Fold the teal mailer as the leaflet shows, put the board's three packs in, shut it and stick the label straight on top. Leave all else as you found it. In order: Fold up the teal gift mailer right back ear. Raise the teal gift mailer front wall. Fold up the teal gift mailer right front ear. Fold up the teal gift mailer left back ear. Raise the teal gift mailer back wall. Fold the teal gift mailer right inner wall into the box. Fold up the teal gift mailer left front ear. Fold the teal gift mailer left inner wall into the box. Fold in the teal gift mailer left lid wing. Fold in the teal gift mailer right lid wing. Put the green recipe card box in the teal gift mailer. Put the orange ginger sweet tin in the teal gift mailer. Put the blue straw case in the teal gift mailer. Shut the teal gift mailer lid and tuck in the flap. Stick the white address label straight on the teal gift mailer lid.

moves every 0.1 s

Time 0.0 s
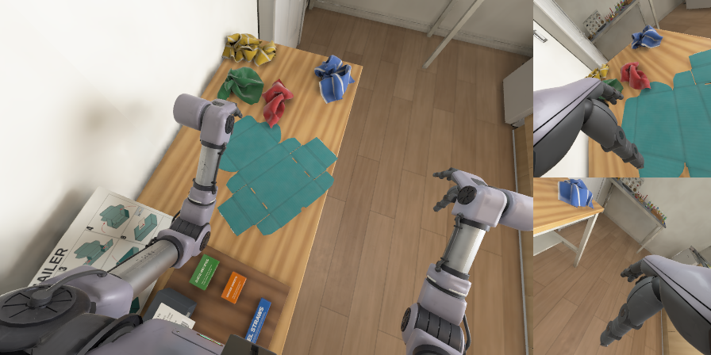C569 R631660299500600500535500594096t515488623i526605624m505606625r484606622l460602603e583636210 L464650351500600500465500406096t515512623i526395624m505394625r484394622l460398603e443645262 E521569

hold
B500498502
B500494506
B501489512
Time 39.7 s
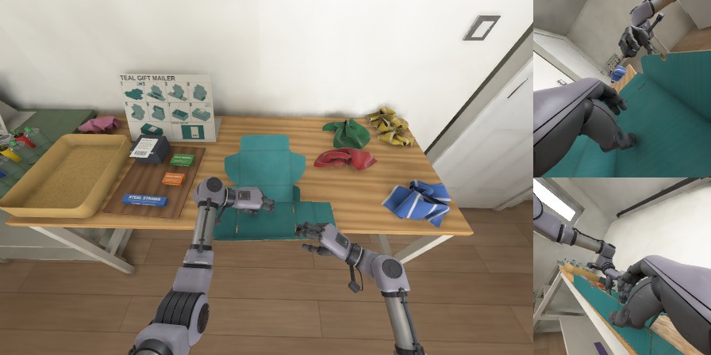C552 R525663313424559526454422543045t515516625i523577625m505576625r489540566l473538559e577654211 L491671343541589518409541504044t516483624i523423625m505424625r489460566l473462560e449635258 E500552

R524506526490488494500
R507499527496495497500 Lt505514501
R494496528
R486495530500500499500
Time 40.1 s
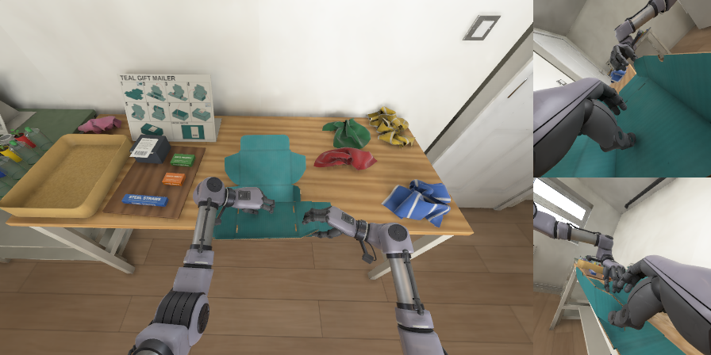C552 R530664325425565512445429544045t516516625i523577625m505576625r489540566l473538559e577649231 L491671343541589518409541503044t516482624i523423625m505424625r489460566l473462560e450635258 E500552

R477496524
R470497516 Lt504514500
R466500504
R466503494t499502499
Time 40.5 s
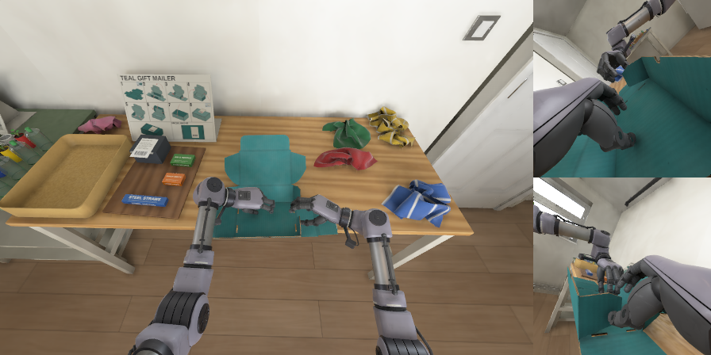C552 R519662333425566511444429543046t515516625i523577625m505576625r489540566l473538559e565649238 L491672343541589518409541503044t516482624i523423625m505424625r489460566l473462560e450636258 E500552

R471507486
R476509483
R483508485t500501500
R491505490
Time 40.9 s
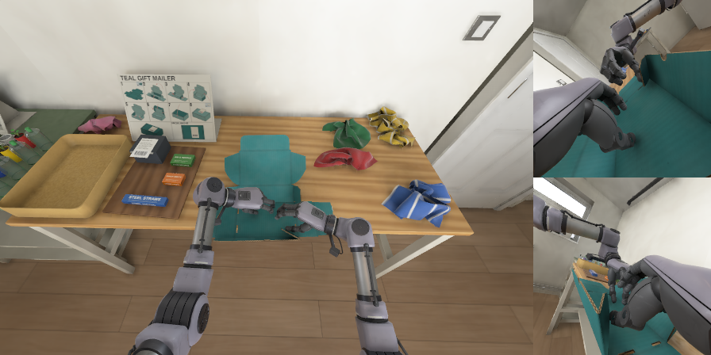C552 R508665328426566512444429543044t514518624i523577625m505576625r489540566l473538559e557653233 L491672343541589518409541503044t515482624i523423625m505424625r489460566l473462560e450635258 E500552

R504498499t501500501
R517492507t501499501
R532488510
R542488510499501500500 Lt504515501
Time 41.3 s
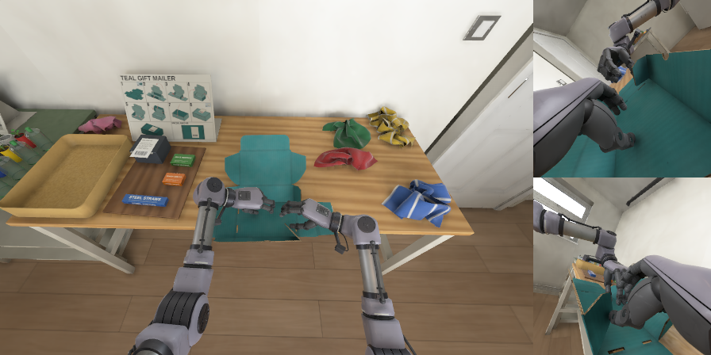C552 R512663329425566512444429543044t515518625i523577625m505576625r489540566l473538559e563651235 L491672343541589518409541503044t515482624i523423625m505424625r489460566l473462560e450636258 E500552

R548495513501508498500
R547505517502515497500
R539511517503516496500
R526511515502514496500
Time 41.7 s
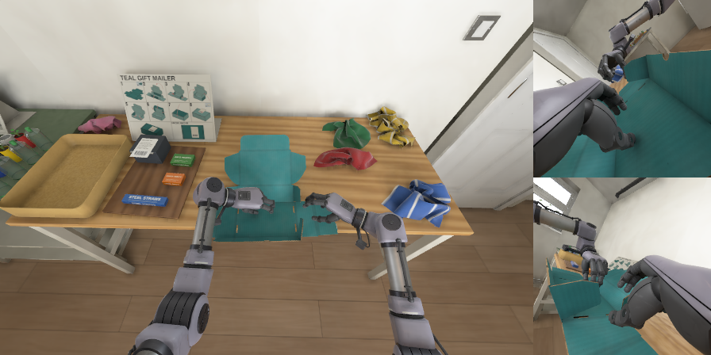C552 R534662338431568525449430551044t515517625i523577625m505576625r489540566l473538559e575648235 L491672343541589518409541503044t515483624i523423625m505424625r489460566l473462560e449636258 E500552

R512506508501509498500
R504503502
hold
hold
